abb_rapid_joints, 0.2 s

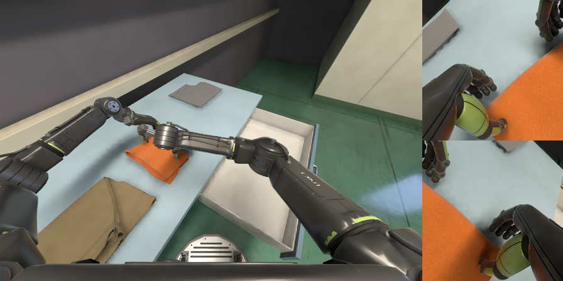R joints 66 -7 -80 81 30 -99 100, 473 135 878, -3 12 -99, 94 -33 -7, 50, tips 15 14 124, 21 79 125, 4 79 125, -13 80 122, -27 81 110. L joints 62 50 -61 76 90 -64 -23, 559 280 879, -13 -3 -99, -73 68 8, 50, tips 15 -14 124, 21 -79 125, 4 -79 125, -13 -80 122, -28 -82 109. Torso joints 411. Base. Head 0 49. Camera 102 3 1377, 66 0 -75, 0 -100 0
T_ROB_R: MoveAbsJ [66.2,-7.4,-80.1,81.1,30.5,-99.3,100.5], vmax, fine, tool0;
T_ROB_R: g_MoveTo 49.8;
T_ROB_R: Set_thumb [15.2,14.4,124.3];
T_ROB_R: Set_index [20.9,79.2,125.3];
T_ROB_R: Set_middle [3.6,79.3,125.4];
T_ROB_R: Set_ring [-12.5,79.9,121.8];
T_ROB_R: Set_little [-27.0,81.4,109.7];
T_ROB_L: MoveAbsJ [62.3,50.3,-61.2,76.1,89.7,-64.4,-23.4], vmax, fine, tool0;
T_ROB_L: g_MoveTo 49.8;
T_ROB_L: Set_thumb [14.8,-14.4,124.2];
T_ROB_L: Set_index [21.4,-79.3,125.1];
T_ROB_L: Set_middle [4.0,-79.3,125.3];
T_ROB_L: Set_ring [-12.5,-80.0,121.6];
T_ROB_L: Set_little [-27.7,-81.8,109.4];
Set_torso [410.7];
Set_base [0.0,0.0,0.0];
Set_head [0.1,48.7];

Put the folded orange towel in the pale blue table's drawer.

T_ROB_R: MoveAbsJ [66.0,-7.2,-80.5,80.7,30.8,-98.4,100.7], vmax, fine, tool0;
T_ROB_R: g_MoveTo 50.1;
T_ROB_R: Set_thumb [15.5,14.2,124.3];
T_ROB_R: Set_index [20.9,79.4,125.3];
T_ROB_R: Set_middle [3.5,79.8,125.3];
T_ROB_R: Set_ring [-12.6,80.2,121.7];
T_ROB_R: Set_little [-27.1,81.4,109.7];
T_ROB_L: MoveAbsJ [62.0,50.2,-61.3,76.1,89.2,-63.9,-23.4], vmax, fine, tool0;
T_ROB_L: Set_thumb [14.7,-14.6,124.2];
T_ROB_L: Set_index [21.4,-79.9,125.0];
T_ROB_L: Set_middle [4.0,-79.5,125.2];
T_ROB_L: Set_ring [-12.6,-80.3,121.5];
T_ROB_L: Set_little [-27.7,-81.4,109.4];
Set_base [-0.1,0.0,0.0];
Set_head [0.2,48.7];
